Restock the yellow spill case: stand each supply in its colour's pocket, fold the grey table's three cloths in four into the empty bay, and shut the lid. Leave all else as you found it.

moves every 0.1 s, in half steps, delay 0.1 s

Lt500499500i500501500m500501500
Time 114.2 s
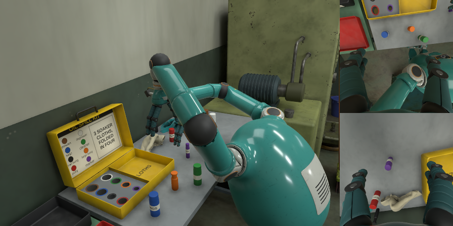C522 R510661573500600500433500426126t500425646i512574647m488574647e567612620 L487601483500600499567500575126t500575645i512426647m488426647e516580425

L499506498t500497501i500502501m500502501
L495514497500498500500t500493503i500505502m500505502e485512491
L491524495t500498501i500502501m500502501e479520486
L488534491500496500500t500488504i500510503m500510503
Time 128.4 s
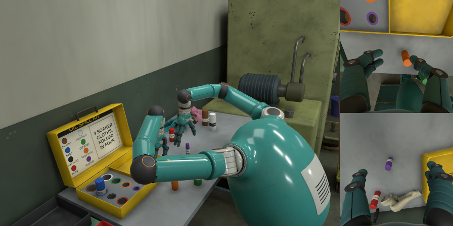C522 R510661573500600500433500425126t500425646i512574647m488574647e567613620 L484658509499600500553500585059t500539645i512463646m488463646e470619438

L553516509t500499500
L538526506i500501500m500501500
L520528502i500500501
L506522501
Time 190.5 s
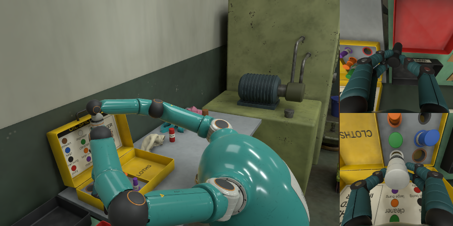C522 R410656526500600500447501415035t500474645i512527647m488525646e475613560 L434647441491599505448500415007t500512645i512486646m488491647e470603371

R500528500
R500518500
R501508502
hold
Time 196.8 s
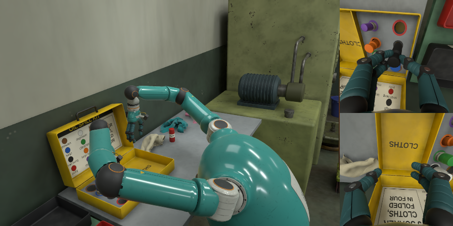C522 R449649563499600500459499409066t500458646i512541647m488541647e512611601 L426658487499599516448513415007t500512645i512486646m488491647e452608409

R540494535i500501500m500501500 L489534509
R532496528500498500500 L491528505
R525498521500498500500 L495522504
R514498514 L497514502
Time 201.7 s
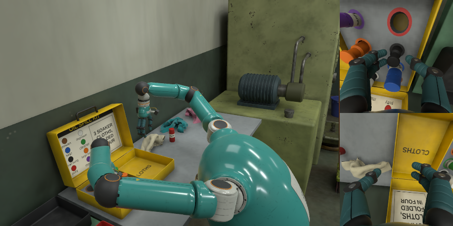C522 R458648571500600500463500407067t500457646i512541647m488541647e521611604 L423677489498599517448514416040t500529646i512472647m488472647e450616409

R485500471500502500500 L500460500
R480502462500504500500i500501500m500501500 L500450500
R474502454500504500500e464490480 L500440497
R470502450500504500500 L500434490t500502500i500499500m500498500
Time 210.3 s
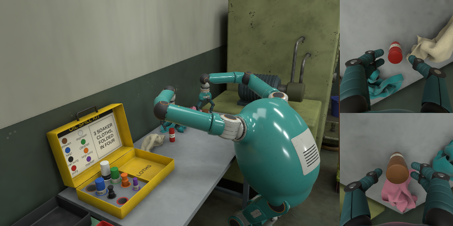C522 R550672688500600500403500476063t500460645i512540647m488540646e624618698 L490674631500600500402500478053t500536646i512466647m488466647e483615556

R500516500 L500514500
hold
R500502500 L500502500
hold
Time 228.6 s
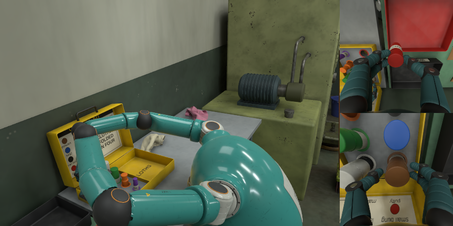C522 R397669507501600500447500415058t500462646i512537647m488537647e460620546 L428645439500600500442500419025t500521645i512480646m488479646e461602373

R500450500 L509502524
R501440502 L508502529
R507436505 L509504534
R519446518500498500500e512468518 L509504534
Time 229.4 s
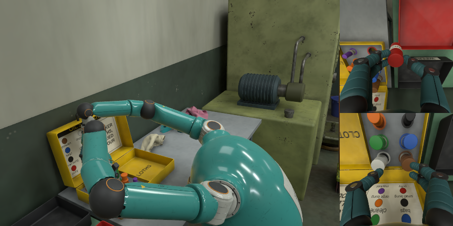C522 R406652516500600500451500413058t500462646i512537647m488537647e467610558 L432647452500600500442500418025t500522645i512480646m488479646e456601383

R552498550t500499500 L506502533
R551494549499496498500 L506502533501498502500
R550494547500494497500 L507504535
R551496549502494499500 L506504533500498500500
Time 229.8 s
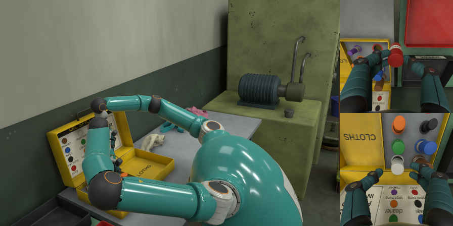C522 R418651527500600500454500411058t500462646i512537647m488537647e475610573 L433648460499600500444500417025t500522645i512480646m488479646e454600389

R551496549500494500500 L504504535
R551496549500494500500 L506502536500498500500
R551496549499494498500 L507502535
R551494549499494498500e552494546 L506504533502498499500
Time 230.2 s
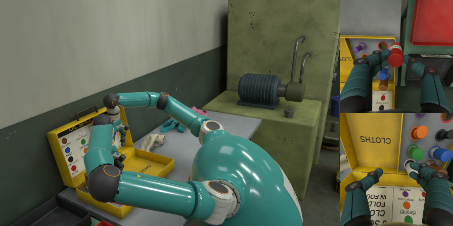C522 R429650538500600499458499409058t500462646i512537647m488537647e485611585 L434649468500600500445500417025t500522645i512480646m488479646e452600396

R550494547502494499500m500501500 L506504533
R550494547502494499500 L506504533500498500500
R551496549500494500500 L506504533
R551496549500494500500 L506508533500498500500
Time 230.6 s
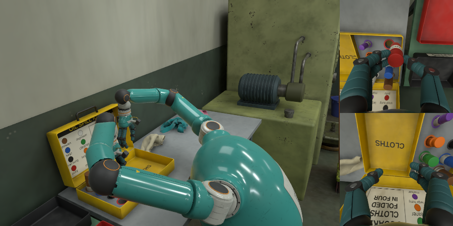C522 R441649549500600500462500407059t500462646i512537647m488537647e497610594 L436650475500600500446500416025t500522645i512480646m488479646e451600403

R551496549499494498500 L506512531
R551496549499494498500 L504520525501498502500
R550496547502496499500 L502528516
R550494547502496499500 L501532507
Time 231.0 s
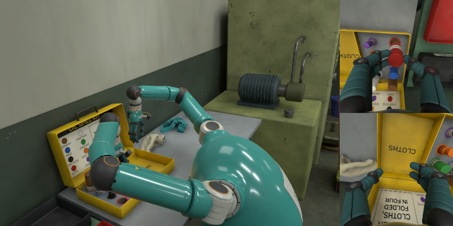C522 R452648560500600500466500406059t500462646i512537647m488537647e511611601 L437654481500600500447500415025t500522645i512480646m488479646e449601407

R550494547500494500500i500501500 L500534503e497506502
R542496541500494500500 L501530502e497506500
R536498533 L501522502
R526498523499498498500 L499518498
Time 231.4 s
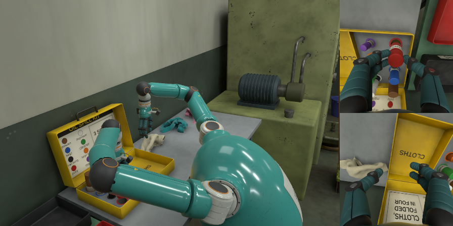C522 R462647569500600500470500405059t500462646i512538647m488537647e523611605 L437661481500600500447500415025t500522645i512480646m488479646e448603407

R517498515 L499512498
R506498508502498499500
R502500503
hold
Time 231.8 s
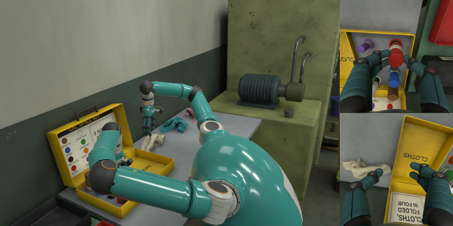C522 R464647571500600500471500404059t500462646i512538647m488537647e526612605 L437663481500600500447500415025t500522645i512480646m488479646e448604407

hold
L500504500499500498500
L501508502
L501514502497500500500
L503516500497500500500
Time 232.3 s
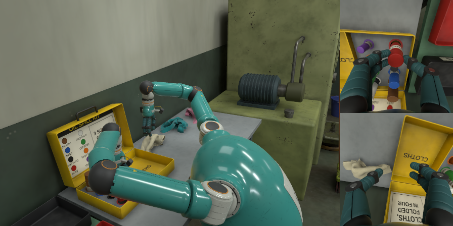C522 R464647571500600500471500404059t500462646i512538647m488537647e526612605 L437664481500600500447500415025t500522645i512480646m488479646e448605408

L502522499
L500524500
L500526500
L500526500
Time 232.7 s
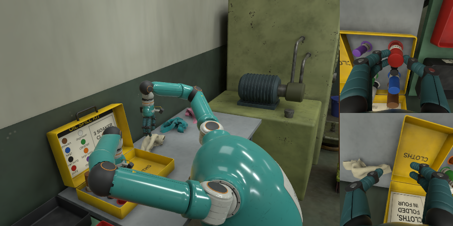C522 R464647571500600500471500404059t500462646i512538647m488537647e526612605 L437669481501600498447499415025t500522645i512480646m488479646e447607408

L500522500
L500516500
L500512500
L500508500
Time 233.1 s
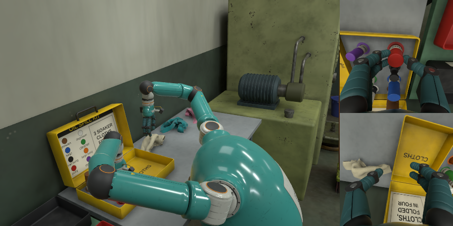C522 R464647571500600500471500404059t500462646i512538647m488537647e526612605 L437674481501600499447499415025t500522645i512480646m488479646e446609408

L500504500
hold
hold
Lt500488496i500510497m500510497
Lt500496499i500503499m500504499
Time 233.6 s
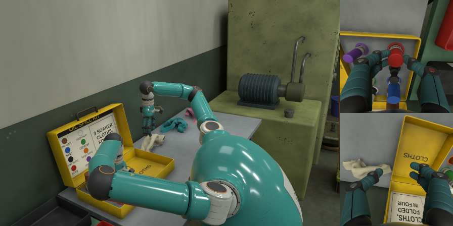C522 R464647571500600500471500404059t500462646i512538647m488537647e526612605 L437674481500600499447499415027t500523646i512479646m488479647e446610408

Lt500501500i500499500m500499500
Lt500502500i500498500m500498500
Lt500503500i500497500m500497500
Lt500504500i500496500m500496500
Lt500510500i500490500m500490500
Li500491500
hold
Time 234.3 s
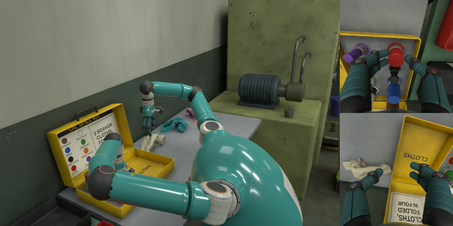C522 R464647571500600500471500404059t500462646i512538647m488537647e526612605 L437674481500600499447499415042t500531646i512472647m488471647e446609408

Li500497500
hold
hold
L500490500
L500476500
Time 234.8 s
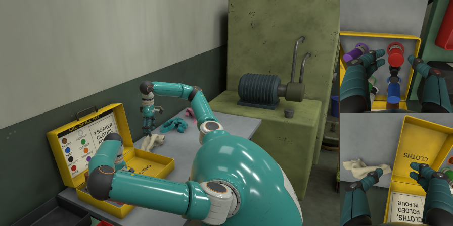C522 R464647571500600500471500404059t500462646i512538647m488537647e526612605 L437674481501600498447499415050t500534646i512467647m488467647e446609408

L500462500
L498454501t500501500i500498500m500499500
L494452502500508500500
L491454502500518500500t500503500i500496500m500496500
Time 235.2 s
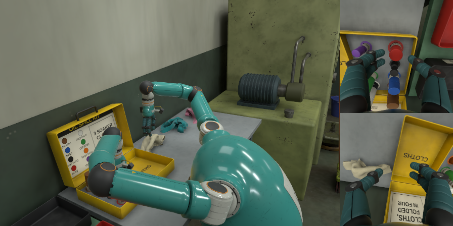C522 R464647571500600500471500404059t500462646i512538647m488537647e526612605 L437665481500600499446499416051t500535646i512467647m488467647e448605408

L491466502500526500500
L491476502500534500500t500503500i500497500m500496500
L490482503500538500500t500504500i500496500m500496500
L488482501500538500500t500504500
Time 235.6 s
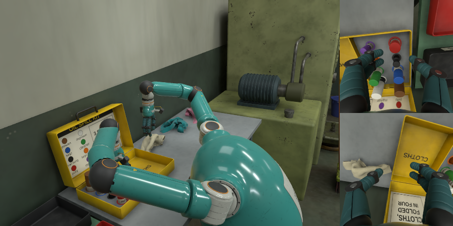C522 R464647571500600500471500404059t500462646i512538647m488537647e526612605 L435658482500600499429499429057t500538646i512463647m488463647e448604409

L487482503500536500500t500505500i500495500m500496500
L488484501500536500500m500496500
L488486501500538500500t500504500i500495500m500495500
L489486499501538502500t500504500m500496500
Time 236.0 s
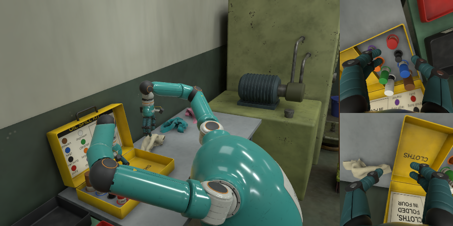C522 R464647571500600500471500404059t500462646i512538647m488537647e526612605 L432655482500600499412500452067t500543646i512458647m488459647e448605410

L489486496503536500500t500505500i500495500m500495500
L491488495500536500500
L492492493500536500500t500504500i500495500m500496500
L494494492500536500500t500504500i500496500m500496500
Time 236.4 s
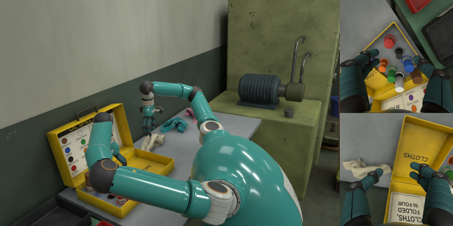C522 R464647571500600500471500404059t500462646i512538647m488537647e526612605 L430652481500600500402500479077t500548646i512454647m488454647e447605410

L493494491500538500500t500504500i500496500m500496500
L493494491500538500500t500503500i500497500m500496500e502494496
L494494489500536500500t500504500i500496500m500496500e503496490
R500500500 L494494489500536500500
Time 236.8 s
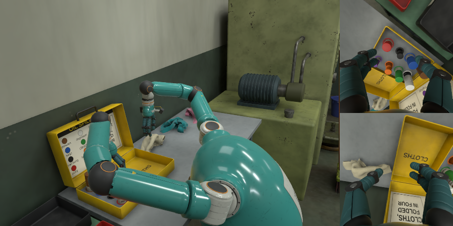C522 R464647571500600500471500404059t500462646i512538647m488537647e526611605 L428650479500600500400500507086t500552646i512449647m488449647e448605408

L494498489498538501500t500504500i500495500m500496500
L494496489498536501500i500497500
L497496490500532500500t500504500i500496500m500496500
L495496491500526500500
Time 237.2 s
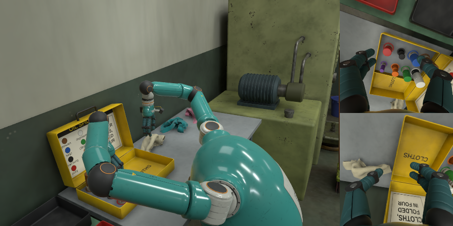C522 R464647571500600500471500404059t500462646i512538647m488537647e526612605 L427650477500600500406500535094t500556646i512445647m488445647e447607406

L498498494500518500500m500497500
L498500497500512500500
L499500498i500499500
hold
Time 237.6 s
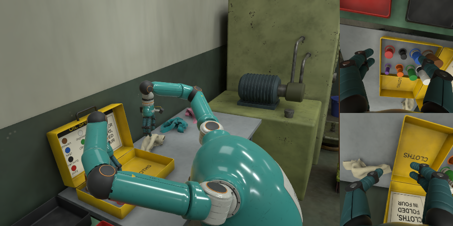C522 R464647571500600500471500404059t500462646i512538647m488537647e526612605 L426649476500600500412500547099t500558646i512443647m488442647e447607406

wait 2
Lt500502500i500499500m500499500
Lt500506500i500495500m500495500
Lt500511500i500489500m500490500
Lt500511501i500487500m500487500
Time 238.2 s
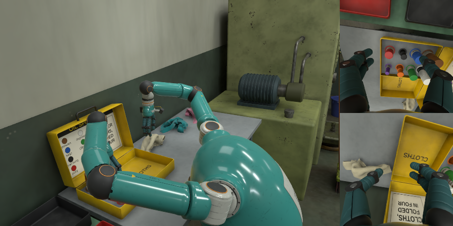C522 R464647571500600500471500404059t500462646i512538647m488537647e526612605 L426649476500600500411500546111t500565646i512437647m488437647e447607406

Lt500510500i500489500m500489500
Lt500506499
Li500498500m500498500
hold
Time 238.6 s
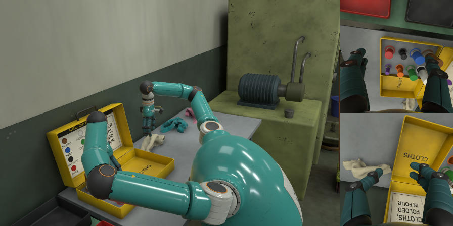C522 R464647571500600500471500404059t500462646i512538647m488537647e526612605 L426649476500600500411500546126t500574646i512426647m488426647e447607406

hold
B500499500
B499496498
B497492496
B495488494
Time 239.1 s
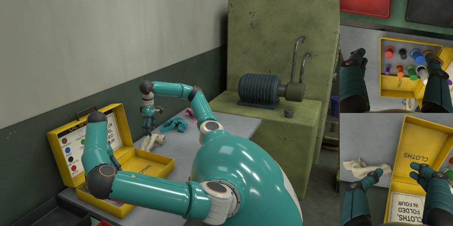C522 R465647573500600500470500404059t500462646i512538647m488537647e527612607 L427649478500600500412500547126t500575645i512426647m488426647e448607408

B493484492
B492480489
B490477488
B489474487
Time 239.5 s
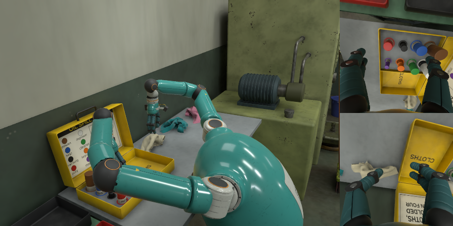C522 R472646581500600500468500405059t500462646i512538647m488537647e536612616 L431649488500600500413500549126t500575645i512426647m488426647e450607419

B488471485
B487468483
B486466482
B485465482
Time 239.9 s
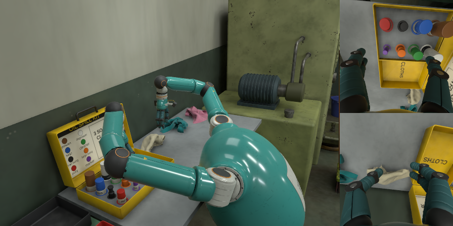C522 R484647597500600500463500407059t500462646i512538647m488537647e551612629 L440649506500600500415500553126t500575645i512426647m488426647e456607437

B485464482
B485463481
B485463480
B485463480
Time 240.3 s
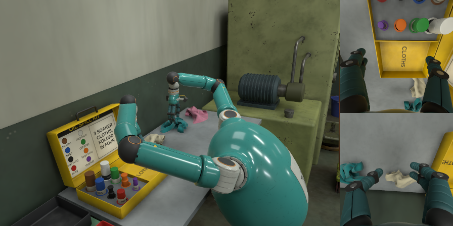C522 R503647619500600500457500410059t500462646i512538647m488537647e570612644 L452649530500600500419500559126t500575645i512426647m488426647e463607458

B485464481
B485465482
B486466483
B487469484
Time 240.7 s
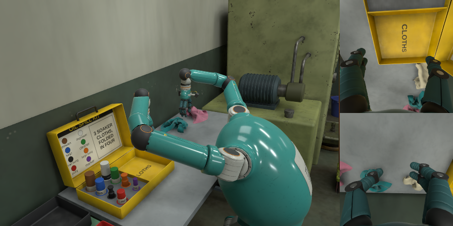C522 R519647634500600500453500412059t500462646i512538647m488537647e588612657 L463649548500600500422500563126t500575645i512426647m488426647e471607477

B488471485
B489473486
B490476488
B492480490
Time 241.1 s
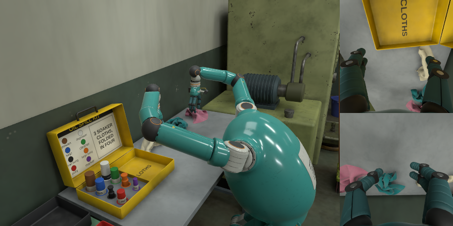C522 R533647647500600500449500414059t500462646i512538647m488537647e603612667 L474649564500600500425500566126t500575645i512426647m488426647e478607492

B494484492
B495488493
B497492495
B498496498
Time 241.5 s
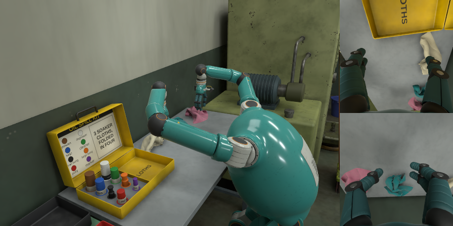C522 R541647653500600500447500415059t500462646i512538647m488537647e610612671 L480649572500600500427500568126t500575645i512426647m488426647e482607499

B499498499
B500496498
B501493497
B500488495
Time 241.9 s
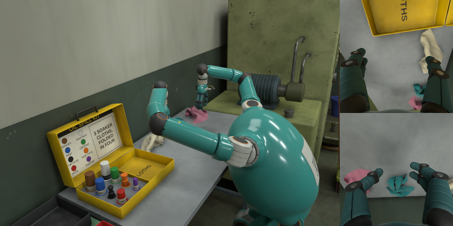C522 R543646655500600500446500416059t500462646i512538647m488537647e612612672 L481649574500600500427500568126t500575645i512426647m488426647e482607501

B500484493
B500481491
B500478490
B500474488
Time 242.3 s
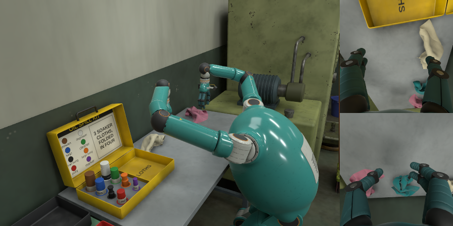C522 R548646663500600500444500417059t500462646i512538647m488537647e619612679 L485649583500600500429500570126t500575645i512426647m488426647e485607512

B500471487
B499469486
B499468485
B500466484
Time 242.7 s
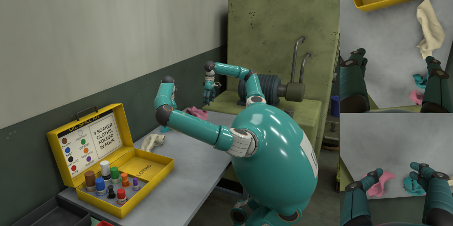C522 R559647677500600500441500419059t500462646i512538647m488537647e631612691 L492649600500600500432500573126t500575645i512426647m488426647e490607529

B500464484
B500463483
B499462483
B499463483
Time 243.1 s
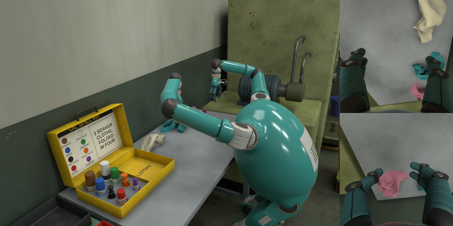C522 R573647694500600500437500422059t500462646i512538647m488537647e645612704 L502649620500600500435500576126t500575645i512426647m488426647e496607550

B500463483
B500463483
B500464483
B500465484
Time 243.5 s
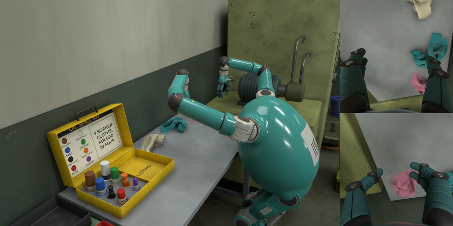C522 R588647710500600500433500426059t500462646i512538647m488537647e661612716 L514649640500600500440500580126t500575645i512426647m488426647e504607570

B499467485
B499470486
B500472487
B500474488
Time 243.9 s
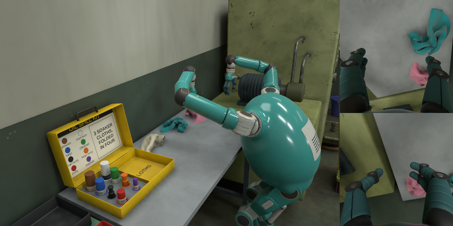C522 R602647723500600500430500429059t500462646i512538647m488537647e675612726 L525649656500600500443500582126t500575645i512426647m488426647e511607587

B500478490
B500481492
B500484493
B500488494
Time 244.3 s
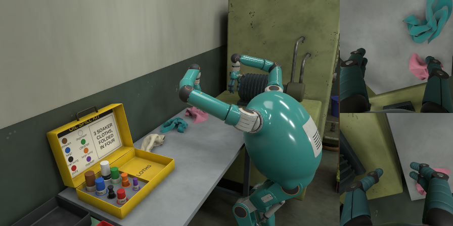C522 R612647732500600500428500431059t500462646i512538647m488537647e683612732 L532649667500600500446500584126t500575645i512426647m488426647e517607597

B500492496
hold
hold
hold
